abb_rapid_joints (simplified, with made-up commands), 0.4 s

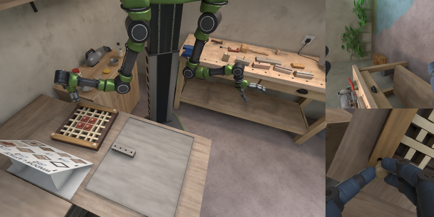R joints 94 15 100 -39 -110 -106, -7 -678 87, 6 -1 -100, 100 -5 6, 8, tips 0 -13 145, 12 10 146, -12 12 146. L joints 43 -14 132 0 -92 0, 401 520 149, 66 62 -42, -30 -28 -91, 126, tips 0 75 145, 12 -74 147, -12 -74 147. Torso joints 662. Base. Camera 915 -400 882, -61 25 -75, 34 94 4
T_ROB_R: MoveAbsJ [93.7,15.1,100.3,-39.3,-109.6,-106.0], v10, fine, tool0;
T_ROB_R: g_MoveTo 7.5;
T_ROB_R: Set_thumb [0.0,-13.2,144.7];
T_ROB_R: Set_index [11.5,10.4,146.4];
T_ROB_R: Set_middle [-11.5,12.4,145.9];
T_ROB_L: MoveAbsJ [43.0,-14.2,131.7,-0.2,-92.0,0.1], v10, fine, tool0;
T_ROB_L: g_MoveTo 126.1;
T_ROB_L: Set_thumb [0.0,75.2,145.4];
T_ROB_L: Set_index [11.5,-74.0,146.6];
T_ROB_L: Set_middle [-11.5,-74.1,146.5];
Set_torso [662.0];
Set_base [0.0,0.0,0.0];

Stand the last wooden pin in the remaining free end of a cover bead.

T_ROB_R: MoveAbsJ [93.7,14.7,99.0,-38.7,-108.2,-104.8], v30, fine, tool0;
T_ROB_R: g_MoveTo 0.0;
T_ROB_R: Set_thumb [0.0,-1.2,139.7];
T_ROB_R: Set_index [11.5,-0.1,142.3];
T_ROB_R: Set_middle [-11.5,1.4,141.6];
T_ROB_L: Set_index [11.5,-74.1,146.5];
